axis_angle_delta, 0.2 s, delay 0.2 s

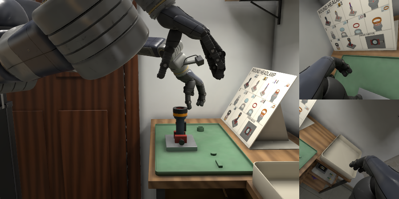R 434 -130 316, 0 0 -100, 100 0 0, 96, tips 15 -12 123, 21 106 124, 4 106 125, -13 107 122, -28 104 102. L 509 293 157, 0 0 -100, -72 -69 0, 55, tips 21 -14 125, 24 -84 126, 7 -84 125, -10 -40 66, -22 -39 59. Base. Camera 357 -712 372, -1 98 -19, 100 1 -2

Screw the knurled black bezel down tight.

right position: -0.1 -0.1 0.0; rotation: 0.16 -0.98 0.09 0.1
left position: -2.6 -1.4 -0.1; rotation: -0.03 -0.04 1.00 3.3; gripper: 6.6; thumb: -0.8 1.2 -0.1; index: 0.0 0.0 0.0; middle: 0.0 0.0 0.0; ring: 0.0 0.0 0.0; little: 0.1 0.0 -0.1
base: 0.0 0.0 0.0
